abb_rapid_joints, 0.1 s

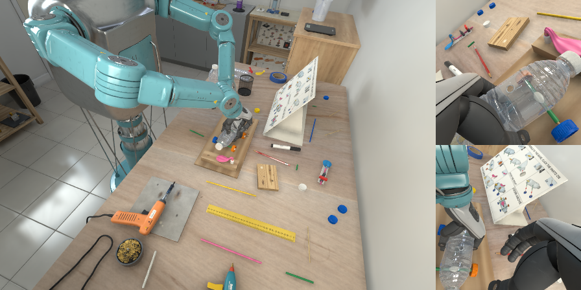R joints 98 24 -113 79 102 -34 5, 551 -51 921, -15 5 -99, 67 74 -6, 40, tips 15 19 125, 24 74 125, 6 74 125. L joints 86 16 -123 80 56 -38 83, 508 51 778, -24 -11 -96, -96 16 22, 28, tips 20 -23 124, 21 -69 125, 4 -63 124. Torso joints 327. Base. Camera 666 -668 1471, -19 67 -72, 94 34 7
T_ROB_R: MoveAbsJ [97.6,24.4,-113.3,79.5,101.7,-33.9,5.0], vmax, fine, tool0;
T_ROB_R: g_MoveTo 40.4;
T_ROB_R: Set_thumb [15.0,18.8,124.7];
T_ROB_R: Set_index [24.3,74.3,125.3];
T_ROB_R: Set_middle [6.4,74.2,125.3];
T_ROB_L: MoveAbsJ [85.6,16.0,-122.6,79.8,56.1,-37.8,83.3], vmax, fine, tool0;
T_ROB_L: g_MoveTo 27.6;
T_ROB_L: Set_thumb [20.3,-23.3,123.6];
T_ROB_L: Set_index [21.1,-69.3,125.1];
T_ROB_L: Set_middle [4.1,-62.7,124.0];
Set_torso [326.6];
Set_base [0.0,0.0,0.0];

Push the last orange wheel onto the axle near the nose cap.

T_ROB_R: MoveAbsJ [96.5,25.0,-112.0,79.1,102.6,-34.2,1.0], vmax, fine, tool0;
T_ROB_R: g_MoveTo 34.3;
T_ROB_R: Set_thumb [15.0,22.8,124.7];
T_ROB_R: Set_index [23.3,73.3,125.3];
T_ROB_R: Set_middle [6.4,73.2,125.3];
T_ROB_L: MoveAbsJ [85.7,16.1,-122.5,79.9,56.1,-37.9,83.3], vmax, fine, tool0;
T_ROB_L: g_MoveTo 14.5;
T_ROB_L: Set_thumb [20.3,-26.3,123.6];
T_ROB_L: Set_index [21.1,-66.3,125.1];
